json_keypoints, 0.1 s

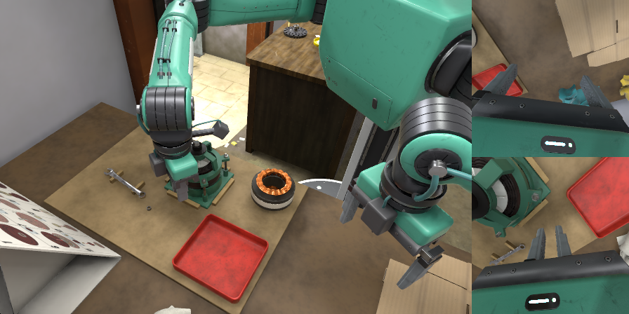R 642 58 917, 0 -1 -100, -3 100 -1, 18. L 441 369 1014, 0 0 -100, 0 100 0, 110. Base. Camera 754 502 1446, -35 -63 -69, -89 46 2
{"right": {"points": [641.4, 58.4, 1036.7, 642.3, 38.6, 916.8, 641.3, 76.8, 916.5]}, "left": {"points": [441.7, 369.2, 1134.0, 441.3, 434.1, 1014.0, 441.3, 304.1, 1014.1]}, "base": [0.0, 0.0, 0.000]}

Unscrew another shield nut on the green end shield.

{"right": {"points": [612.6, 60.3, 1053.7, 604.0, 42.3, 933.8, 621.0, 76.5, 933.5]}, "left": {"points": [441.7, 369.0, 1134.1, 441.4, 434.1, 1014.2, 441.4, 304.1, 1014.1]}, "base": [0.1, 0.0, 0.000]}
